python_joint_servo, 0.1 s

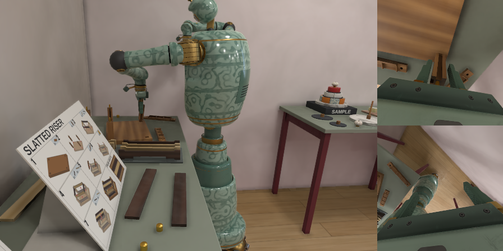R joints 166 63 -147 119 -96 106 -172, 362 -343 372, 0 -1 -100, -1 -100 1, 110. L joints 87 32 -107 107 102 -86 146, 415 123 89, 0 0 -100, 69 -73 0, 40. Torso joints 378. Base. Camera -501 1325 485, 42 -85 -31, -89 -45 4
right.servo_j([2.899, 1.091, -2.558, 2.080, -1.670, 1.857, -3.006])
right.gripper.move(0.110)
left.servo_j([1.521, 0.559, -1.859, 1.863, 1.774, -1.499, 2.552])
left.gripper.move(0.040)
torso.move(0.378)
base.move(0.000, 0.000, 0.000)

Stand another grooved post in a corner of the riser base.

left.servo_j([1.596, 0.579, -1.842, 1.902, 1.872, -1.544, 2.561])
